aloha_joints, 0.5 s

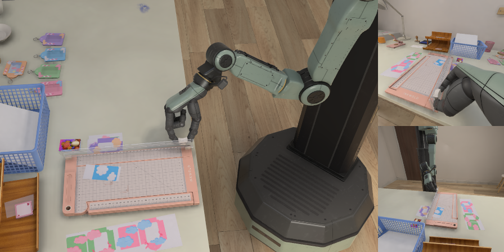R joints 43 4 120 24 -83 18, 532 -243 58, 36 37 -86, 71 -70 0, 11, tips 19 36 148, 20 79 150, 8 53 83, -13 49 73. Torso joints 518. Camera 1242 338 1173, -51 -40 -76, -63 78 1
[0.753, 0.066, 2.089, 0.411, -1.440, 0.306, 0.10, 0.019, 0.036, 0.148, 0.020, 0.079, 0.150, 0.008, 0.053, 0.083, -0.013, 0.049, 0.073, 0.518]

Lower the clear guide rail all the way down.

[0.527, 0.128, 2.102, 0.043, -1.551, 0.341, 0.00, 0.020, 0.038, 0.148, 0.021, 0.075, 0.149, 0.008, 0.052, 0.083, -0.013, 0.049, 0.074, 0.518]
